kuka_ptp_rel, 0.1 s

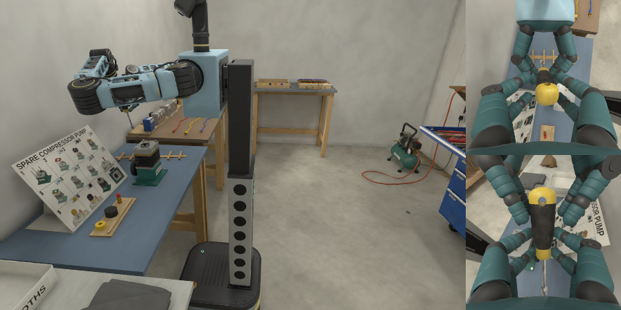R joints 74 56 -80 102 132 -61 18, 447 -76 339, -15 82 -55, 98 19 2, 24, tips 18 -20 130, 19 20 131, -19 18 130, -19 -18 130. L joints 82 30 -71 106 -89 74 -96, 444 -44 381, 8 -53 -85, -99 -16 1, 37, tips 18 26 131, 19 -26 131, -19 -26 131, -19 26 131. Torso joints 826. Base. Camera -204 1111 667, 11 -90 -42, -99 -12 0

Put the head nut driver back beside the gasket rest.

R: GRIP(9.6)
L: PTP_REL {A1 0.52, A2 0.60, A3 0.73, A4 0.37, A5 0.89, A6 0.77, A7 -0.02}
L: GRIP(37.1)
